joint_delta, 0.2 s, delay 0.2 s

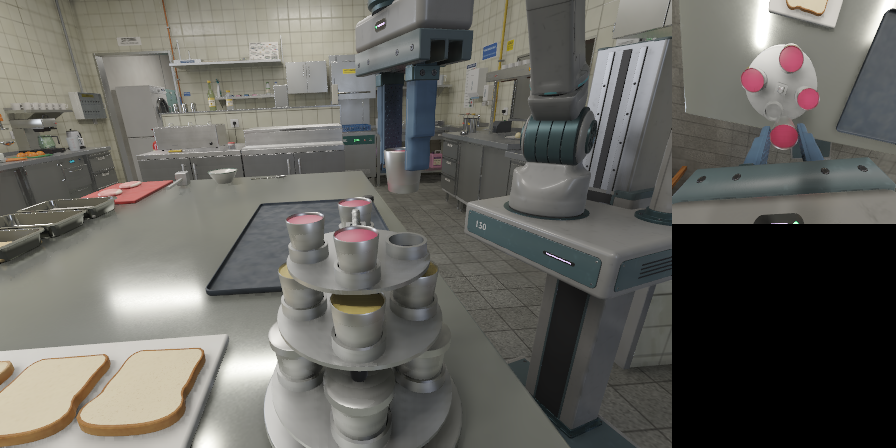R joints -25 29 1 77 0 74 24, 568 244 1127, 0 0 -100, 4 -100 0, 36. Torso joints 546. Camera 728 522 1170, -29 -90 -33, -95 32 -5

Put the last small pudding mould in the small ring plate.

R486531503497497468515465
